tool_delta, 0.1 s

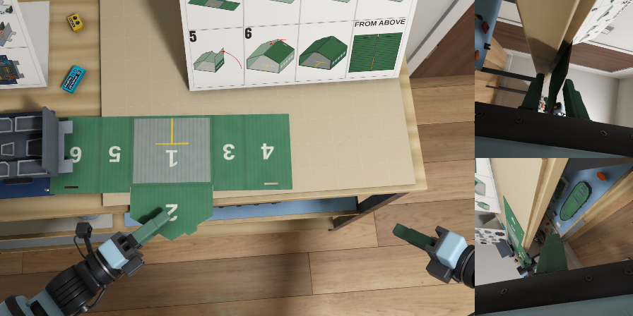R 320 959 99, -65 60 47, 51 80 -32, 0. L -119 981 123, 78 1 62, 1 -100 0, 30. Base. Camera 991, 2 97 24, 100 -2 0

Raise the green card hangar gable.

R500500500500500500501 L500500499500500500470 B500500500
